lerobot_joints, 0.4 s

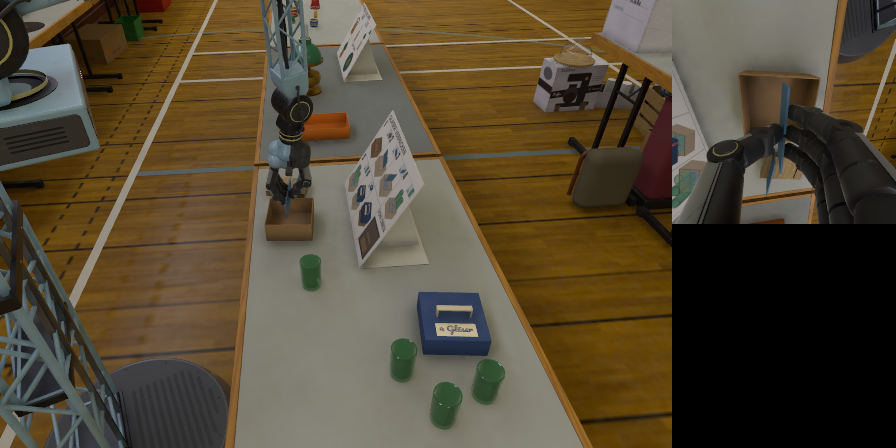R joints -5 66 8 108 3 9 -148, 592 146 130, -7 12 -99, -88 45 12, 0, tips 0 -13 175, 30 10 178, 0 10 178, -30 9 178. Torso joints 813. Base. Camera 208 -919 893, 35 70 -62, 89 -46 -1
{"j1.pos": -4.9, "j2.pos": 66.2, "j3.pos": 7.6, "j4.pos": 108.4, "j5.pos": 2.9, "j6.pos": 8.8, "j7.pos": -147.5, "grip.pos": 0, "thumb_x.pos": 0.0, "thumb_y.pos": -12.7, "thumb_z.pos": 175.5, "index_x.pos": 30.3, "index_y.pos": 10.3, "index_z.pos": 177.7, "middle_x.pos": 0.0, "middle_y.pos": 9.6, "middle_z.pos": 177.6, "ring_x.pos": -30.3, "ring_y.pos": 8.5, "ring_z.pos": 178.0, "t1.pos": 813.1, "forward.pos": 0.0, "left.pos": 0.0, "turn_left.pos": 0.0}

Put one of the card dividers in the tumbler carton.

{"j1.pos": -4.0, "j2.pos": 68.5, "j3.pos": 8.1, "j4.pos": 106.3, "j5.pos": 1.6, "j6.pos": 9.6, "j7.pos": -148.5, "grip.pos": 0, "thumb_x.pos": 0.0, "thumb_y.pos": -6.6, "thumb_z.pos": 172.8, "index_x.pos": 30.3, "index_y.pos": 7.6, "index_z.pos": 176.8, "middle_x.pos": 0.0, "middle_y.pos": 7.4, "middle_z.pos": 176.9, "ring_x.pos": -30.3, "ring_y.pos": 5.1, "ring_z.pos": 176.1, "t1.pos": 813.2, "forward.pos": 0.2, "left.pos": 0.0, "turn_left.pos": 0.0}
